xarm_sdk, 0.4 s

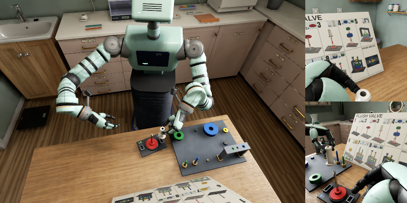R 559 -141 167, -45 59 -67, 79 61 0, 18, tips 12 18 104, 13 60 105, 5 37 63. L 589 72 172, 7 -69 -72, -99 -11 0, 8, tips 13 -24 104, 13 -53 105, 6 -38 53. Base. Camera 939 42 772, -64 -3 -77, -6 100 1
right.set_servo_cartesian([558.5, -141.1, 167.3, 179.8, -47.8, 127.5])
right.set_gripper_position(186)
right.move_thumb(12.5, 18.1, 104.0)
right.move_index(13.0, 60.1, 105.0)
right.move_middle(5.1, 36.6, 62.6)
left.set_servo_cartesian([589.2, 72.4, 171.8, 179.7, -44.1, -83.7])
left.set_gripper_position(89)
left.move_thumb(12.8, -24.2, 104.4)
left.move_index(12.7, -52.6, 105.3)
left.move_middle(5.6, -37.8, 52.7)
base.move(0.0, 0.0, 0.0)

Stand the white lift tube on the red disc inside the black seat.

right.set_servo_cartesian([558.5, -141.7, 167.4, 179.7, -47.8, 127.5])
right.set_gripper_position(187)
right.move_thumb(12.2, 17.8, 104.0)
right.move_index(12.5, 60.5, 104.9)
right.move_middle(5.1, 37.0, 61.7)
left.set_servo_cartesian([584.0, 27.0, 181.2, 179.8, -44.3, -87.4])
left.set_gripper_position(0)
left.move_thumb(14.0, -39.8, 99.5)
left.move_index(14.8, -37.5, 100.2)
left.move_middle(5.6, -37.8, 52.6)
base.move(0.0, -0.1, 0.0)
